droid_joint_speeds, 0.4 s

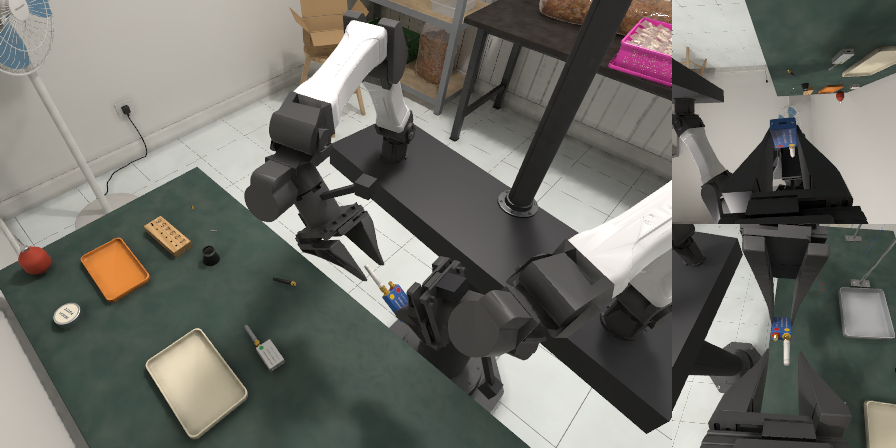R joints 23 33 69 68 49 111, 426 15 222, -14 66 -74, 99 14 -6, 36. L joints 14 7 113 22 34 -45, 408 88 176, 13 -89 -44, 99 16 -3, 29. Camera 706 284 741, -42 -53 -74, -79 61 1

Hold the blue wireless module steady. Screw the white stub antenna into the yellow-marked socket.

[-0.44, -0.01, -0.39, 0.52, -0.05, -1.22, 0.52, 0.01, 0.04, -0.05, 0.01, 0.09, 0.05, 0.67]
